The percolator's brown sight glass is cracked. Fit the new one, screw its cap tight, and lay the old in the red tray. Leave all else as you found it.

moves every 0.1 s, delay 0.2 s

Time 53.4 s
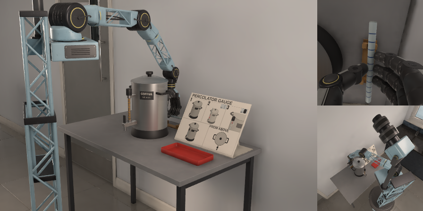C514 R518668871501600500569499572008t500484675i530515677m500515677r470515677e468515809

R443501523500476498500
R439496513497476501500
R438494506495476503500
R438493503495477504500
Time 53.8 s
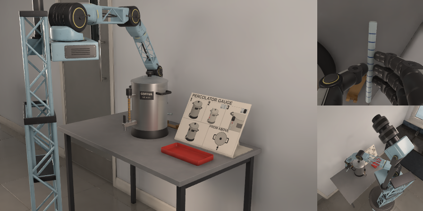C514 R497669885509599505542491591008t500484675i530515677m500515677r470515677e454511818

R438495501496477504500
R438497502498478504500
R437501504499478503500
R437504505501478502500
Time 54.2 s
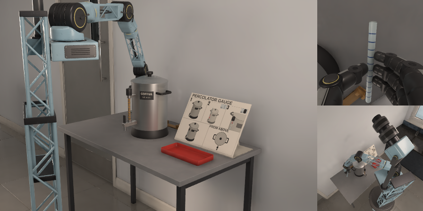C514 R470667887504600501507498600008t500484675i530515677m500515677r470515677e445504822

R437505506502477502500
R438505505501476502500
R439506504501475501500
R440511502501474501500
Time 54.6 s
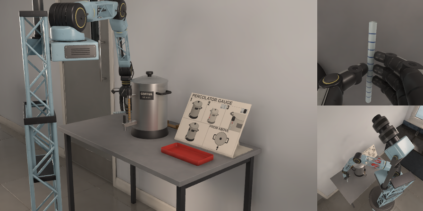C514 R446668889501600503478498598008t500484675i530515677m500515677r470515677e435502826

R444516502500475501500
R461523501499483501500
R479527500499491500500t500512495i500494498m500494498r500493498
R492522500500496500500t500504498i500498499m500498499r500498499
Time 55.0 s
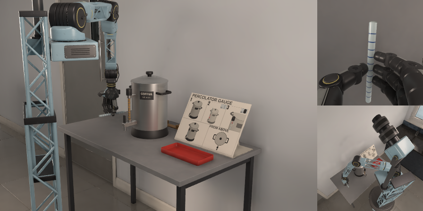C514 R417673891498600503440496580008t500484675i530515677m500515677r470515677e424505829

R498512500t500499500i500501500m500501500r500501500
R500504499
Ri500501500m500501500r500501500
Rt500499500i500501500m500501500r500501500
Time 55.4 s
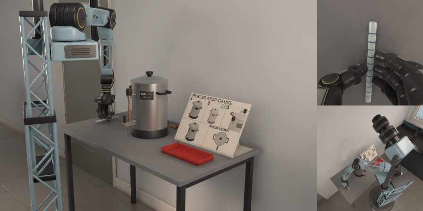C514 R412682891498600502433497574010t500483675i530516677m500516677r470516677e420514830

Rt500497500i500503500m500503500r500503500
Rt500492500i500507500m500507500r500507500
hold
Rt500494500
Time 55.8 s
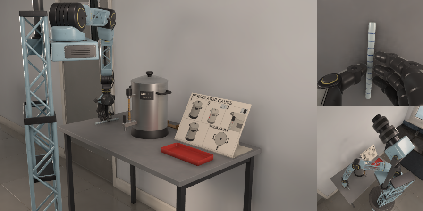C514 R411682891498600502433497574013t500481675i530518677m500518677r470518677e420514830

hold
Ri500501501
R501498500
hold
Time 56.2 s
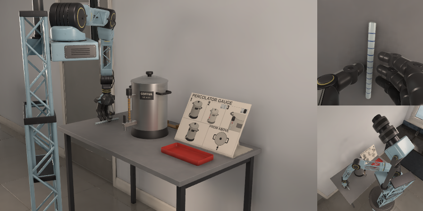C514 R411682891498600502433497574027t500474675i530524677m500524678r470524678e420514830

hold
R500494499
R500487499
R500481499
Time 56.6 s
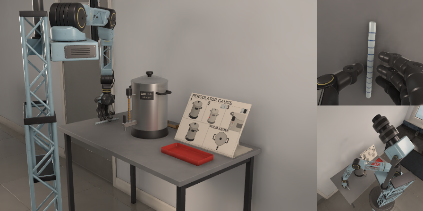C514 R412682891498600502433497574027t500474675i530525678m500524678r470524678e420514830

R500480499
R501481500
R501485499
R500490499
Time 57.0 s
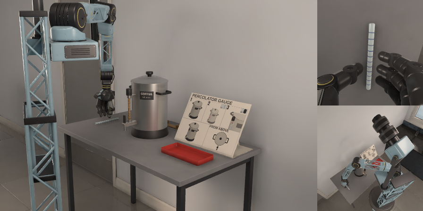C514 R412674891498600503433496574027t500473675i530525678m500524678r470524678e421507830

R500496500
hold
hold
Rr500501501
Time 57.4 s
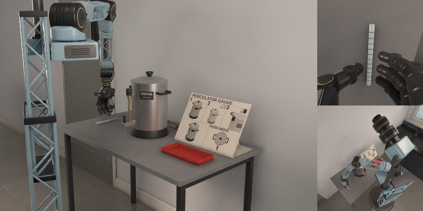C514 R412670890498600502433497574027t500473675i530525678m500524678r470524678e421503830

Rt500494502i500508502m500506502r500509503
Rt500479506i500536505m500524506r500530507
Rt500457506i500570496m500541505r500563500
Rt500445500i500576485m500554499r500583480
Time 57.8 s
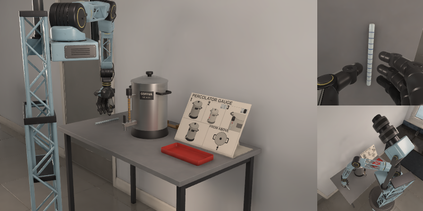C514 R412670891498600502433497574030t500472676i530526679m500525678r470526679e421503830

Rt500452494i500555480m500543494r500564475
Rt500472493i500526485m500525494r500529484
Rt500487496i500512491r500514489
Ri500511491r500508493
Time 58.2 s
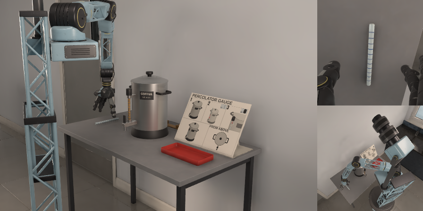C514 R412670891498600502433497574146t500415679i530611668m500585680r470614665e421503830

R500499499t500498499m500499500
R502492493t500503499m500496500
R506483485t500507499m500492500
R510473477499499499500t500509500m500491500
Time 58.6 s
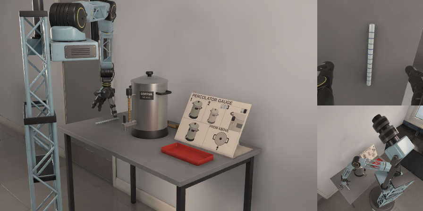C514 R412670890498600502433497574152t500409677i530623658m500589678r470624657e421503830

R512467470498499499500t500510500m500490500
R512463468498499499500t500510500m500490500
R512463467497499499500t500508500m500490500
R513463467t500506499m500490499
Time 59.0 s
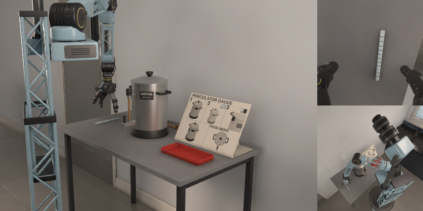C514 R416658880499600502432498573133t500420677i530624657m500576678r470624657e423489827

R513464466497500499500t500506499m500489499
R513464466497500499500t500507499m500489500
R513464466497499499500t500508500m500489501
R514464466t500508500m500489501
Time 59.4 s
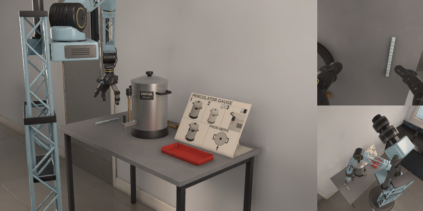C514 R421642865500600499431501573112t500428676i530624657m500563678r470624657e425470822

R514464466498500499500t500509500m500489500
R514465466498500499500t500509500m500489500
R514466466497499499500t500509500m500495500
R516467465t500509500m500495500
